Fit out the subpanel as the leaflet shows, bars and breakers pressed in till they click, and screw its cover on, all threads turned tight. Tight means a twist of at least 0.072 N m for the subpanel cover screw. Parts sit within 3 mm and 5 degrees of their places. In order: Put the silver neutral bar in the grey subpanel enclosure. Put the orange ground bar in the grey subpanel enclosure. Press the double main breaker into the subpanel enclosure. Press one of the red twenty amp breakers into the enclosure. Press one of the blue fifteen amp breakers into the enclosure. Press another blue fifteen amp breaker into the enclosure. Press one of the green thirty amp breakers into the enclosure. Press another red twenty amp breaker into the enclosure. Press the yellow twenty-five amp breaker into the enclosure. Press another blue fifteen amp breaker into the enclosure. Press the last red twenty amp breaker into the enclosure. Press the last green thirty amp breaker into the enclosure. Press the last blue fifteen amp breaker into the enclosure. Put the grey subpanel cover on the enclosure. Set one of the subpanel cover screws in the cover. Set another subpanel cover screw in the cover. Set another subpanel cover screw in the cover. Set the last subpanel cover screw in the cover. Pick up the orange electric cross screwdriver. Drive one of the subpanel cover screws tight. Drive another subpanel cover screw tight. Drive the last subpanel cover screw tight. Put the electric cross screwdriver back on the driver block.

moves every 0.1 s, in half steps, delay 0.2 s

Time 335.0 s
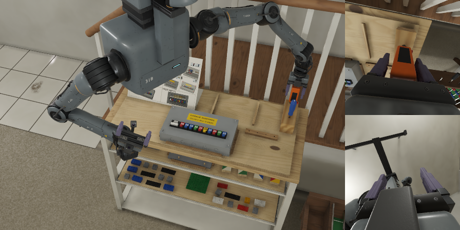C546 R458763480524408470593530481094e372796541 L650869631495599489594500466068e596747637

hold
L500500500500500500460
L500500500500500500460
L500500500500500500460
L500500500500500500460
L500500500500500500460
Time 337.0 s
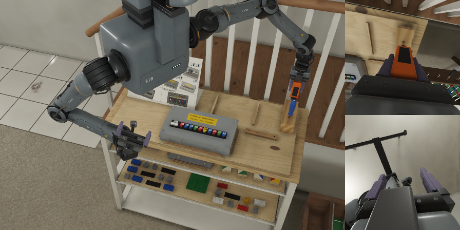C546 R458763480524408470593530481094e372796540 L650854631496599489594500466046e593737645

L441458480499526502500e466472542
L411484474499536502500
L393498469500544500500
L385500468500548500500
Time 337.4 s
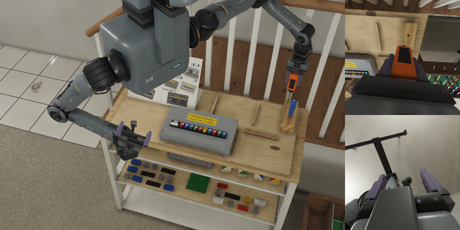C546 R458763480524408470593530481094e372796541 L640844628495599489588500453046e587731653

L385500466499550502500
L384502467499550502500
L384502467499550502500e480486515
L384502467499550502500e486488510
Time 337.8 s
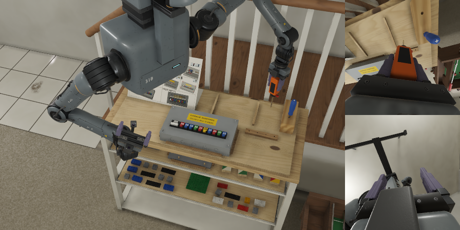C546 R458763480524408470593530481094e372796541 L615844620491599492565500424046e579725660

L385502466500550500500e492494504
L387502467500548500500
L395500468499544502500
L410500476500538503500
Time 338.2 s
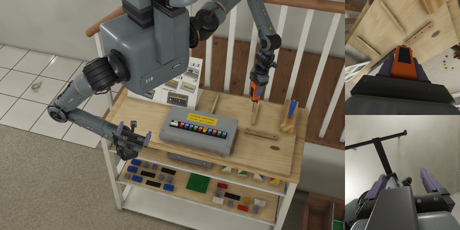C546 R458763480524408470593530481094e372796540 L586845612489599497527500404046e576722662

L437506482500528500500
L465510490500516500500
L486506495
hold
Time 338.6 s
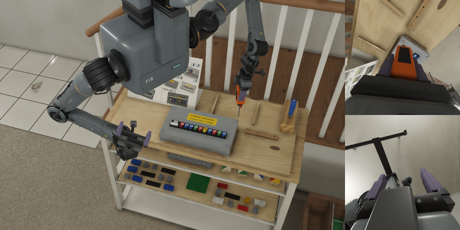C546 R458763480524408470593530481094e372796540 L571847608488599499505500400046e579724660

L500498500
hold
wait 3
L500512503499500502500
L499526504499500504500
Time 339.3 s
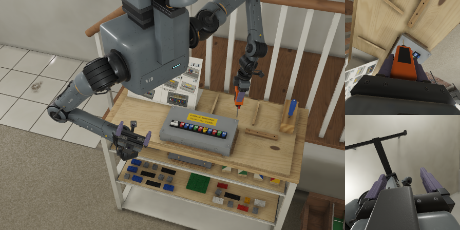C546 R458763480524408470593530481094e372796540 L571847607488599499505500400046e580724659

L498522503
L500510500
L500504500
L502506501
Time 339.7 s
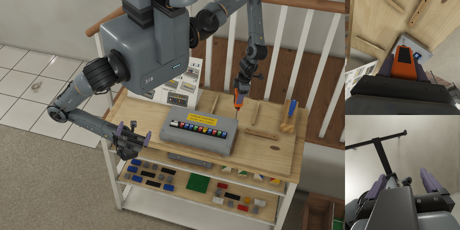C546 R458763480524408470593530481094e372796540 L570852608486599499505500400046e582726658

L502508501
L500510500
hold
hold
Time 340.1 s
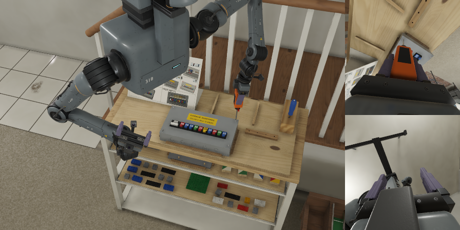C546 R458763481524408470593530481094e372796540 L571853608486599499505500400046e583727657

L499510502
hold
hold
hold
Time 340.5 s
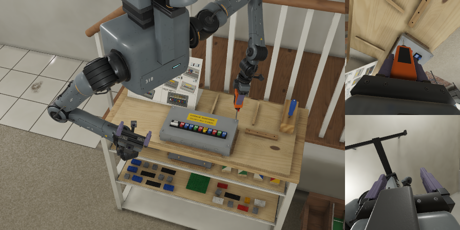C546 R458763480524408470593530481094e372796541 L571853608486599499505500400046e583727657

hold
hold
L500510500
hold
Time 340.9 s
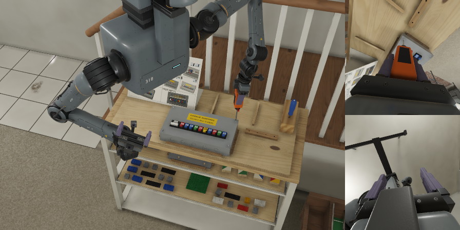C546 R458763480524408470593530481094e372796540 L571853608486599499505500400046e583727657

hold
hold
hold
L497510500
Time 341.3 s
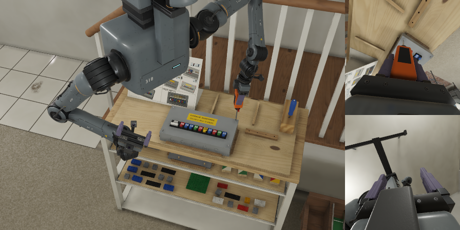C546 R458763480524408470593530481094e372796540 L571853608486599499505500400046e583727657

hold
hold
hold
hold
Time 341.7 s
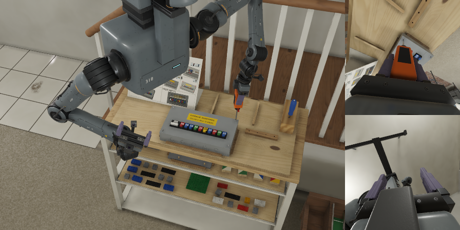C546 R458763481524408470593530481094e372796540 L571853608486599499505500400046e583727657

hold
hold
hold
L500508500
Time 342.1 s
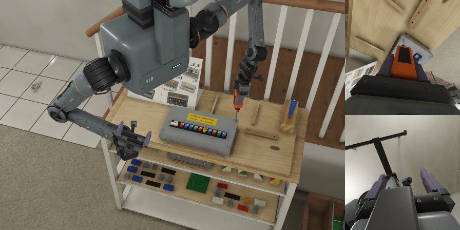C546 R458763480524408470593530481094e372796540 L571854608486599499505500400046e583727657

hold
hold
L497508500
hold
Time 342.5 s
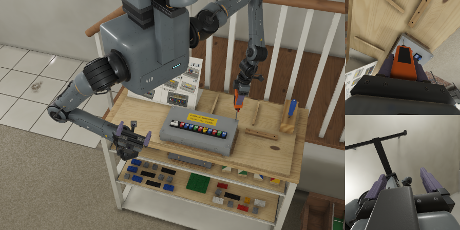C546 R458763480524408470593530481094e372796540 L571854608486599499505500400046e583727657

hold
L500508500
hold
hold
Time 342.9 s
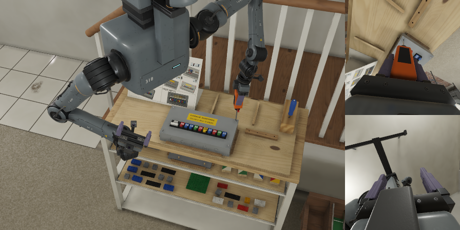C546 R458763480524408470593530481094e372796540 L571854608486599499505500400046e583727657

hold
hold
hold
L497510500
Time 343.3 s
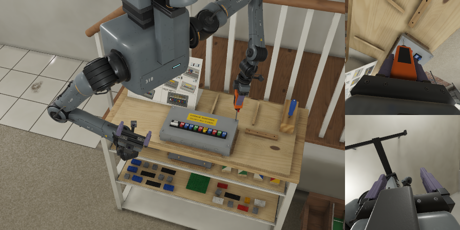C546 R458763480524408470593530481094e372796540 L571854608486599499506500400046e583727657

hold
hold
hold
hold
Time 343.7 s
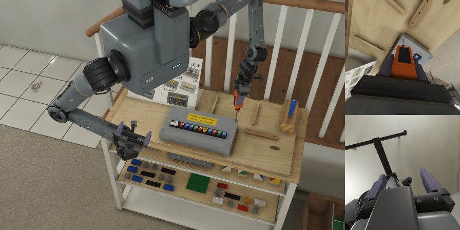C546 R458763480524408470593530481094e372796540 L571854608486599499507500400046e583727657

hold
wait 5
L499492502
L499476502
L499460502
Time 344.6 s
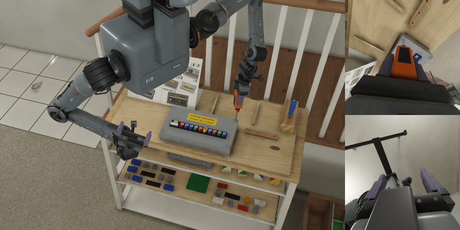C546 R458763480524408470593530481094e372796540 L571854608486599499507500400046e583727657

L500446500e476476520
L503472500e484494513
hold
hold
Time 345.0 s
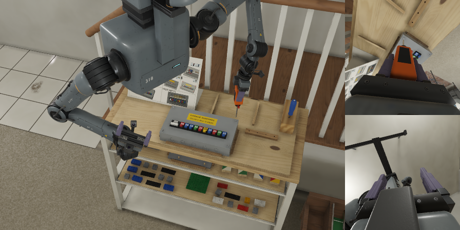C546 R458763481524408470593530481094e372795541 L571847608486599499505500400046e580724660

hold
hold
B497495502
B493488506
B488479510
